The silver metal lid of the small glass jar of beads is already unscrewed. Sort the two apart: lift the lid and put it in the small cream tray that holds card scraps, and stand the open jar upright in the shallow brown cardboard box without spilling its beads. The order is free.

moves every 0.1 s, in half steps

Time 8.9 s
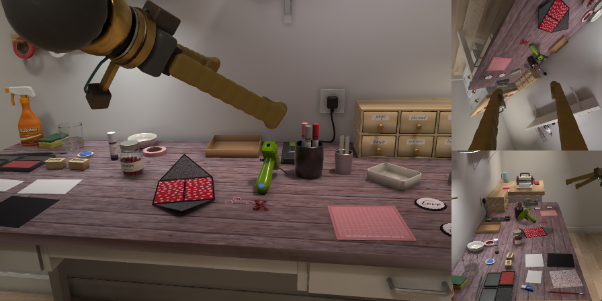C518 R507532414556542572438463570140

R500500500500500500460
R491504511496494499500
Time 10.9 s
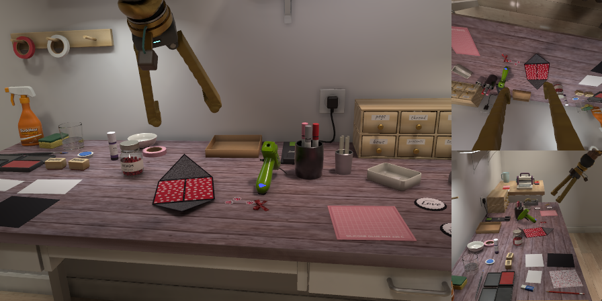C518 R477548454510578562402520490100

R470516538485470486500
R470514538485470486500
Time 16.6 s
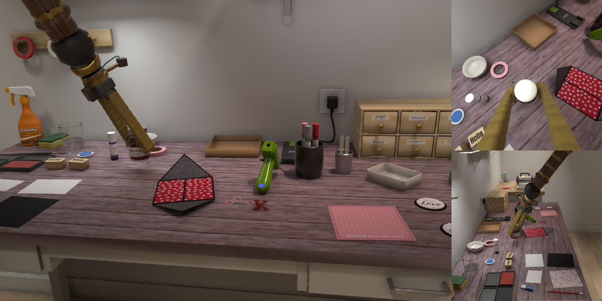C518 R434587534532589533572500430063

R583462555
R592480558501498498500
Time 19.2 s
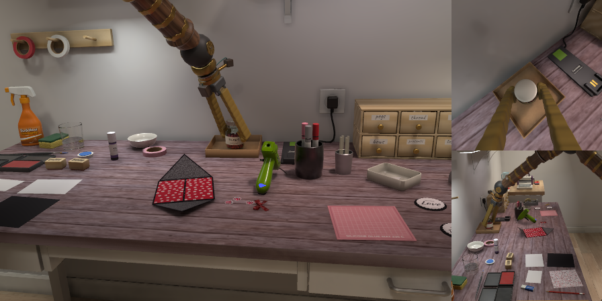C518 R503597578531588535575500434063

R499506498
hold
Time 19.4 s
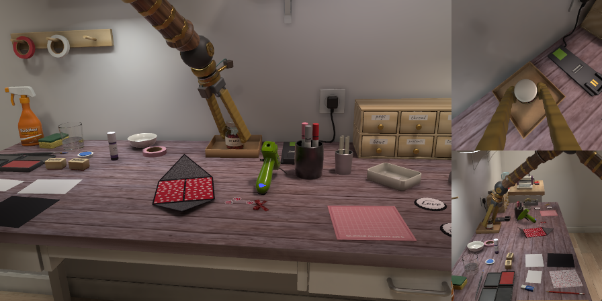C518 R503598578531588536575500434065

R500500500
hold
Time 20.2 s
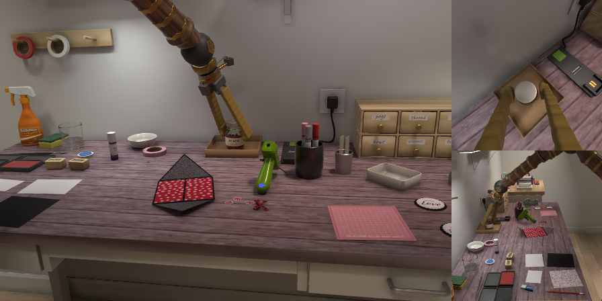C518 R503595578531588536575500434076

R504472505
R504476505
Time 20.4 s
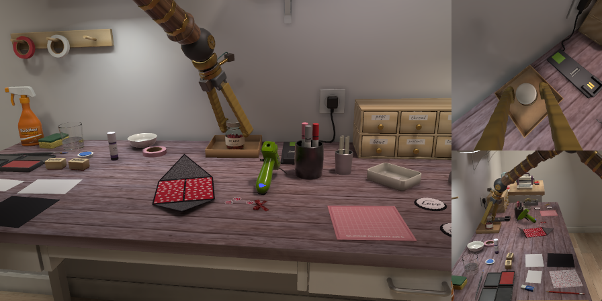C518 R504592579531588535575500434076

R503484503
hold
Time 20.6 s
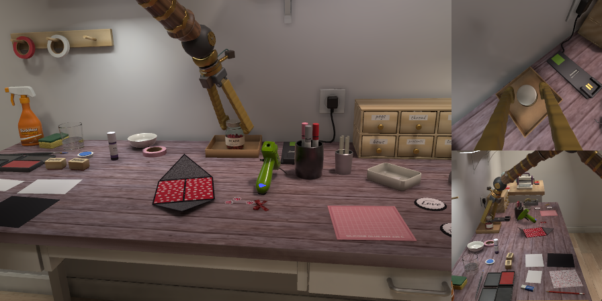C518 R504590579531588535575500434076

R500496500
R500498500500500500464
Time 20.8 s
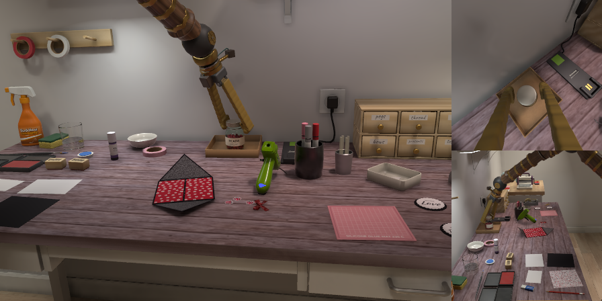C518 R504590579531588535575500434076

hold
hold
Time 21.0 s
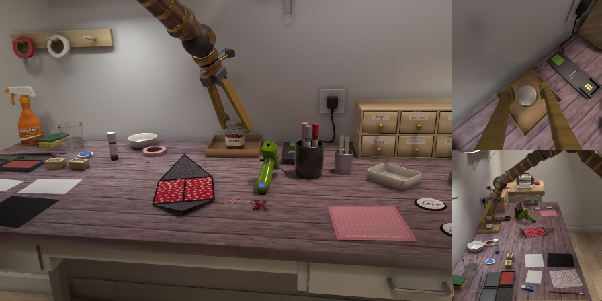C518 R504590579531588535575500434076

hold
hold
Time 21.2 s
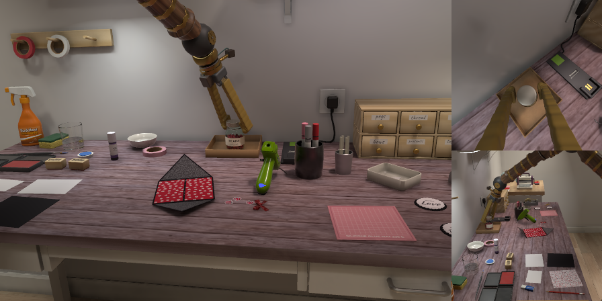C518 R504590579531588535575500434062

hold
hold
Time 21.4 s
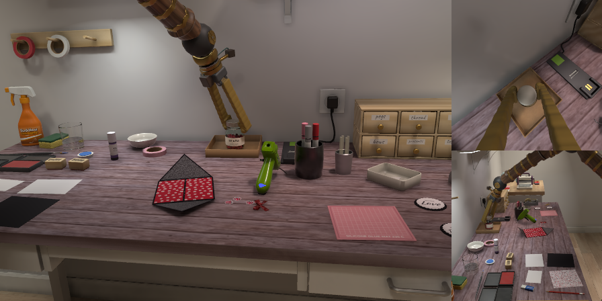C518 R504590579531588535575500434054

hold
hold
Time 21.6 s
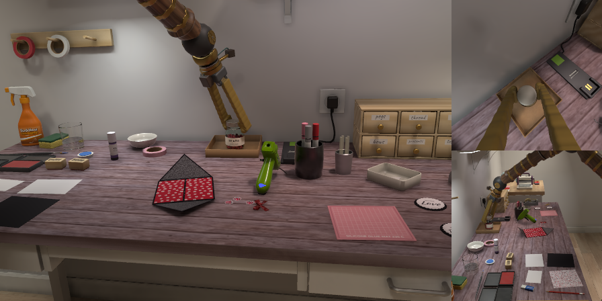C518 R504590579531588535575500434054

hold
hold
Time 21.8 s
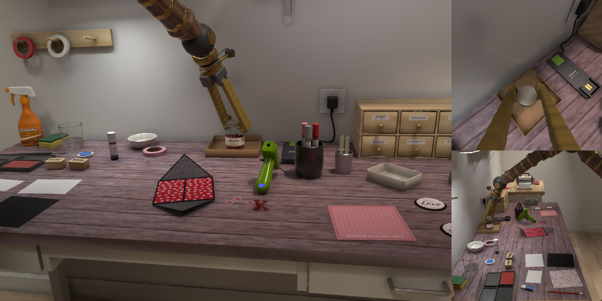C518 R504590579531588535575500434053

hold
R499500498495500504500
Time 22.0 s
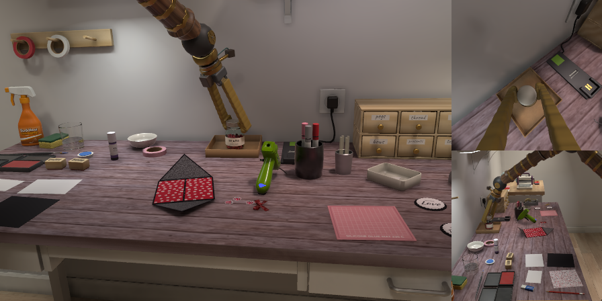C518 R504590579531588535575500434053

R499500498493500506500
R500498500502502499500
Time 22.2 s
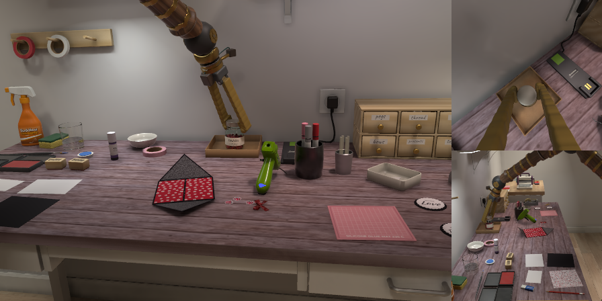C518 R504590579529590533575500434053

R502498499512500490500
R500498500503500497500
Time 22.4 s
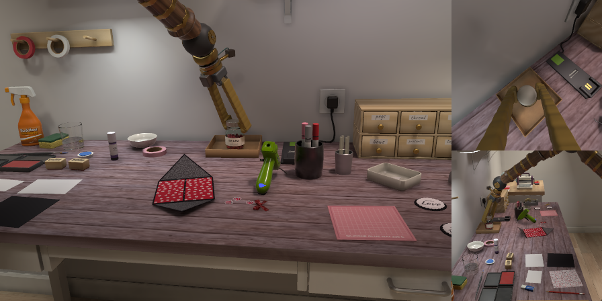C518 R504589579532588536575500434053

R498498499490500509500
R500498500497500503500
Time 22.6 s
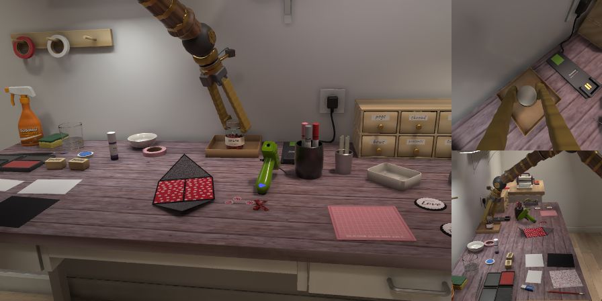C518 R504590579529590533575500434053

R502496501512500490500
R500496500505500496500
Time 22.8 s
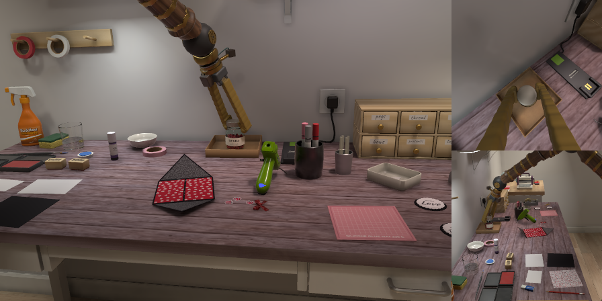C518 R504589579532587537575500434053

R498498499490500509500
R498498501492500507500
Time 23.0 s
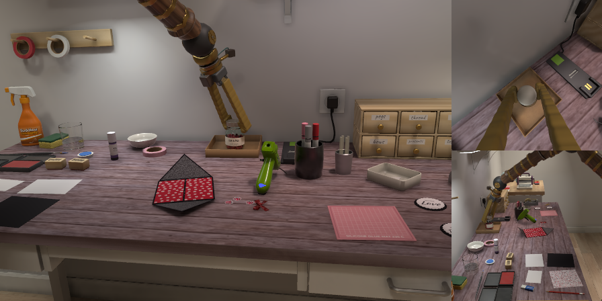C518 R504589579531589535575500434053

R500498500503500497500
R500498500507500494500
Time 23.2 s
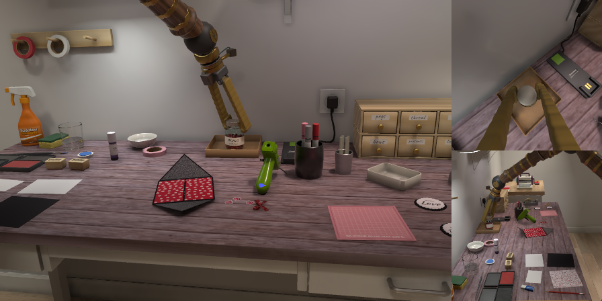C518 R504590579530589534575500434053

hold
hold
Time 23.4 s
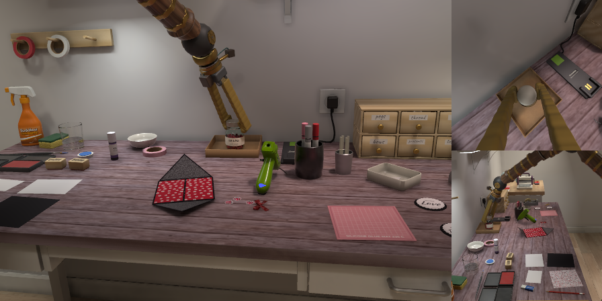C518 R504590579531588535575500434053

hold
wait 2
R499496498
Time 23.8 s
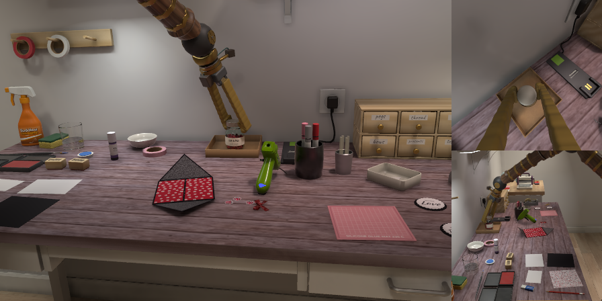C518 R504590579531588535575500434053

hold
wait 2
R500496500
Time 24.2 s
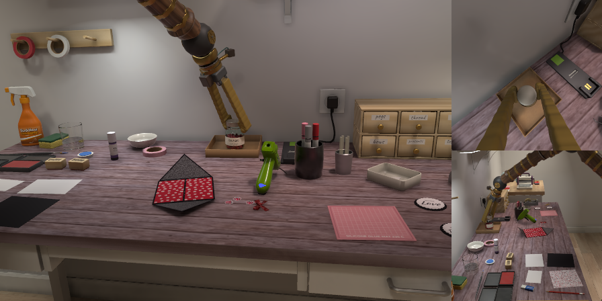C518 R504589579531588535575500434053

R500498500499500502500
R499500498493500506500
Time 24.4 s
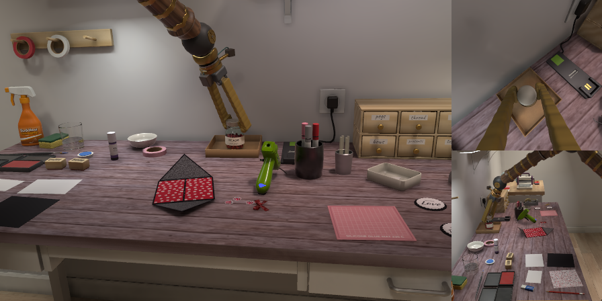C518 R504589579530589535575500434053

R499500498497500503500
R502496501508500491500
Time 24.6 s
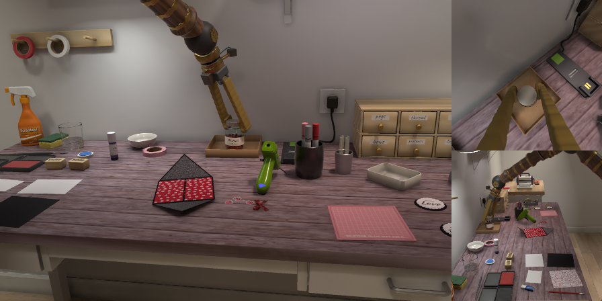C518 R504589579529590533575500434053

hold
R498498499495500504500
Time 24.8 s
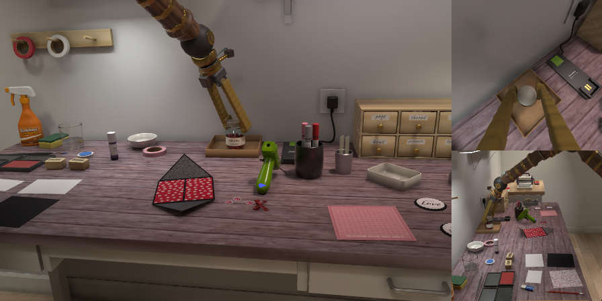C518 R504589579532587536575500434053

R498496499
R500496500505500496500
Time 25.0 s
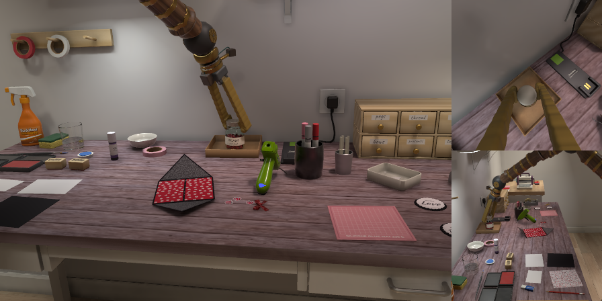C518 R504589579529590533575500434053

hold
R498498499495500506500
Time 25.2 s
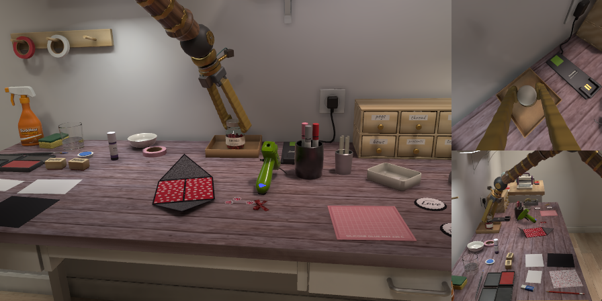C518 R504589579533587537575500434053

R498496499488500510500
R500498500498500501500
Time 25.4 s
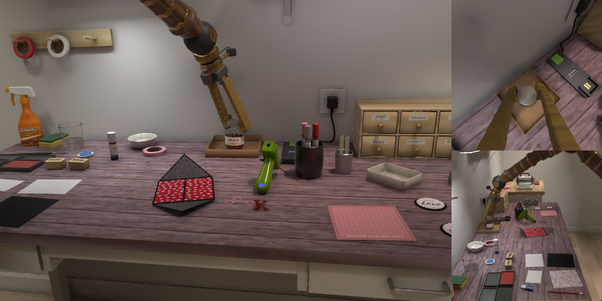C518 R504589579529590533575500434053

R500498500507500494500
R500498500
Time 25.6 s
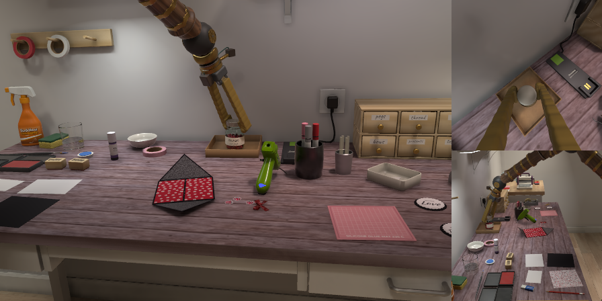C518 R504589579531588535575500434053

hold
hold
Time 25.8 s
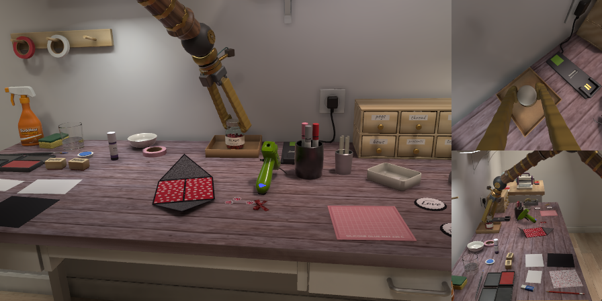C518 R504589579531588535575500434053

hold
hold
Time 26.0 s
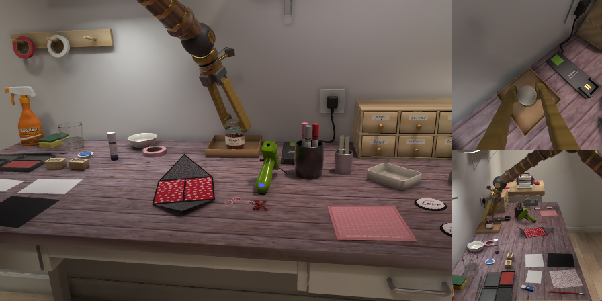C518 R504589579531588535575500434053

hold
R500500500500500500510
R500500500500500500505
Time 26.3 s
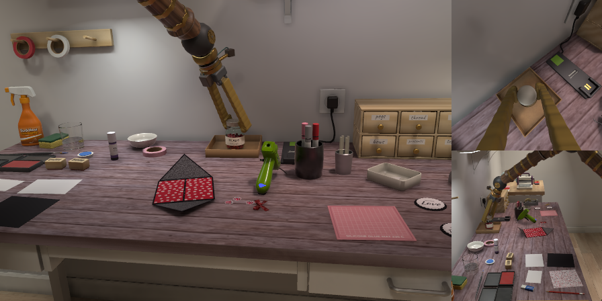C518 R504589579531588535575500434053

hold
hold
